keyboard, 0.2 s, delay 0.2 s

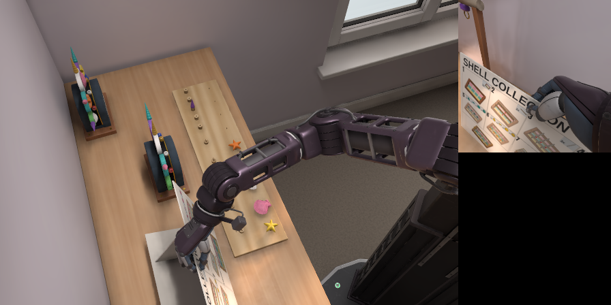R -61 938 317, 19 91 -36, -90 2 -44, 0, tips 15 36 103, 18 46 105, 5 44 105, -11 41 102, -24 41 92. Base. Camera 1215, 0 84 54, 100 0 0

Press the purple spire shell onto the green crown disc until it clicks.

> d10 r22 w10 q1 thumb 0 0 1 index 0 -1 0
